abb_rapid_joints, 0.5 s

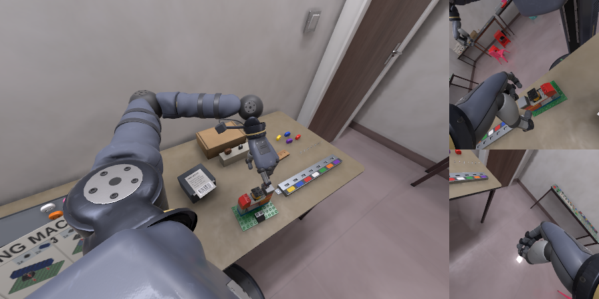R joints 92 97 -75 136 79 -73 41, 397 -361 265, 0 0 -100, 100 0 0, 0, tips 16 43 123, 24 52 125, 6 49 125, -10 42 60, -22 40 55. L joints 80 66 -80 119 119 -73 -61, 378 189 180, 0 0 -100, 34 94 0, 39, tips 15 -13 111, 14 -89 116, 6 -44 74, -10 -40 66, -21 -39 60. Torso joints 626. Base. Head 46 46. Camera 106 58 599, 49 50 -72, 72 -70 0
T_ROB_R: MoveAbsJ [92.4,97.1,-75.1,135.7,78.6,-73.5,40.9], vmax, fine, tool0;
T_ROB_R: g_MoveTo 0.0;
T_ROB_R: Set_thumb [16.0,42.8,123.4];
T_ROB_R: Set_index [24.2,51.6,125.1];
T_ROB_R: Set_middle [5.8,49.4,124.6];
T_ROB_R: Set_ring [-9.8,41.5,60.4];
T_ROB_R: Set_little [-21.7,40.2,54.6];
T_ROB_L: MoveAbsJ [79.9,65.5,-80.4,118.6,118.6,-72.8,-61.4], vmax, fine, tool0;
T_ROB_L: g_MoveTo 38.6;
T_ROB_L: Set_thumb [15.2,-12.7,111.2];
T_ROB_L: Set_index [14.1,-88.8,115.6];
T_ROB_L: Set_middle [6.1,-43.8,74.2];
T_ROB_L: Set_ring [-10.1,-40.3,66.1];
T_ROB_L: Set_little [-21.1,-39.3,59.6];
Set_torso [626.5];
Set_base [0.0,0.0,0.0];
Set_head [45.8,45.8];

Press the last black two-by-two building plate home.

T_ROB_R: MoveAbsJ [92.3,97.2,-75.2,135.7,78.5,-73.4,40.9], vmax, fine, tool0;
T_ROB_R: Set_thumb [15.7,44.6,123.2];
T_ROB_R: Set_index [23.7,49.8,124.5];
T_ROB_R: Set_middle [5.8,48.5,124.1];
T_ROB_R: Set_ring [-9.9,41.9,59.7];
T_ROB_R: Set_little [-21.5,40.2,54.6];
T_ROB_L: MoveAbsJ [85.1,65.0,-77.0,118.1,123.2,-77.9,-57.5], vmax, fine, tool0;
T_ROB_L: g_MoveTo 43.6;
T_ROB_L: Set_thumb [15.2,-6.7,119.2];
T_ROB_L: Set_index [15.1,-86.8,120.6];
T_ROB_L: Set_middle [6.2,-43.8,73.5];
T_ROB_L: Set_ring [-10.1,-40.4,65.7];
T_ROB_L: Set_little [-21.5,-39.3,58.9];
Set_base [-0.1,0.0,0.0];
